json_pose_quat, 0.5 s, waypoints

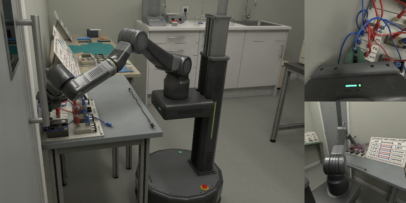R 735 291 83, 27 -57 -78, -90 -43 0, 11. Base. Camera 650 1490 590, -27 -89 -38, -96 28 4
{"arm": {"position": [0.735, 0.291, 0.083], "rotation": [0.179, 0.797, -0.504, 0.282], "gripper": 0.011}, "base": [0.000, 0.000, 0.000]}

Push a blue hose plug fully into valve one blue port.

{"arm": {"position": [0.733, 0.290, 0.069], "rotation": [0.180, 0.798, -0.503, 0.279], "gripper": 0.000}}
